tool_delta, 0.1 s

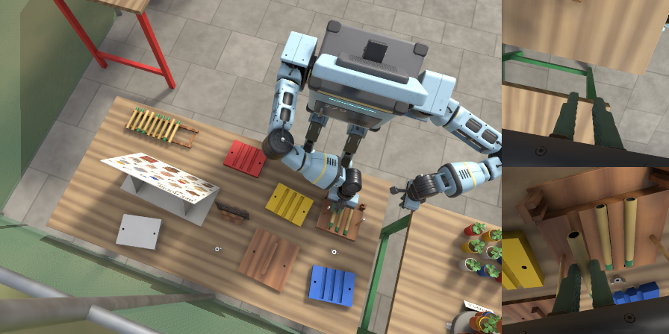R 304 1446 319, -13 94 -32, 93 1 -36, 14. L 576 1425 348, -1 100 -1, 34 1 94, 20. Base. Camera 1540, -3 94 33, 100 3 0

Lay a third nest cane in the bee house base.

R501500502500500500486 L500500500
